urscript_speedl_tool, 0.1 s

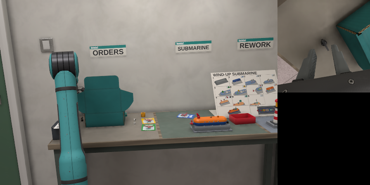R -402 453 1622, 20 98 -7, 92 -21 -33, 31. Base. Camera 1310, -1 20 98, 100 5 0

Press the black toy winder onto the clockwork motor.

speedl(in_tool([0.000, -0.002, 0.081, 0.00, 0.00, 0.00]), a=5)
rq_move(184)
set_base([0.000, 0.000, 0.00])
